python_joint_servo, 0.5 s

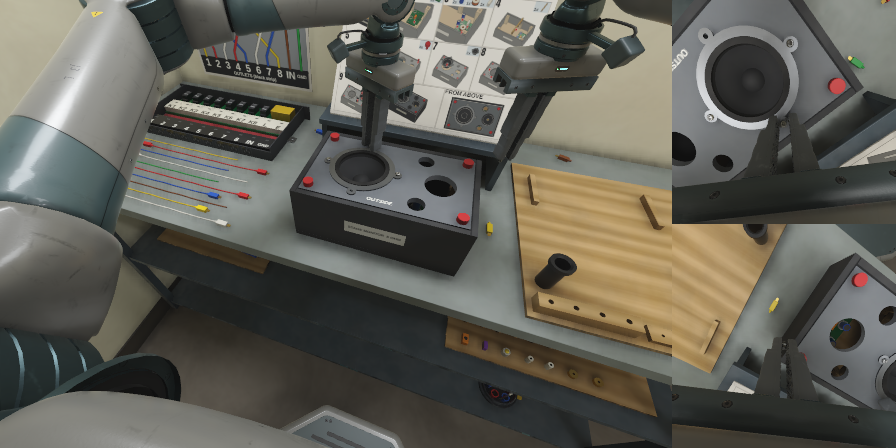R joints 107 24 -96 85 -75 92 -144, 655 -107 994, 0 0 -100, -43 90 0, 8. L joints 102 28 -96 87 101 -91 -153, 665 142 947, 0 0 -100, 52 85 0, 15. Torso joints 602. Base. Camera 129 27 1323, 60 22 -77, 34 -94 0
right.servo_j([1.867, 0.422, -1.671, 1.492, -1.310, 1.612, -2.520])
right.gripper.move(0.008)
left.servo_j([1.787, 0.490, -1.671, 1.514, 1.760, -1.580, -2.671])
left.gripper.move(0.015)
torso.move(0.602)
base.move(0.000, 0.000, 0.000)

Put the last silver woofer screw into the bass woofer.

right.servo_j([1.869, 0.422, -1.670, 1.491, -1.309, 1.614, -2.520])
right.gripper.move(0.000)
left.servo_j([1.817, 0.487, -1.717, 1.513, 1.789, -1.548, -2.195])
torso.move(0.601)
